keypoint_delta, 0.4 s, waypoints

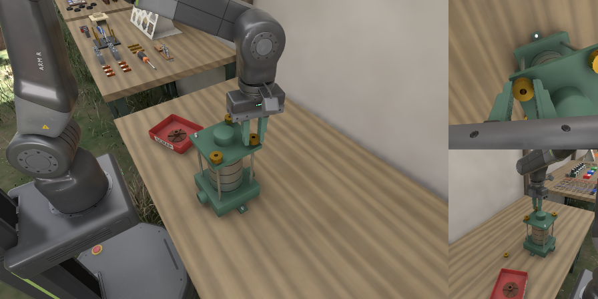R 51 388 437, 0 100 0, -96 0 -27, 25. Camera 604, -3 70 72, 100 4 0

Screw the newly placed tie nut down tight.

R501500500471500474527500525
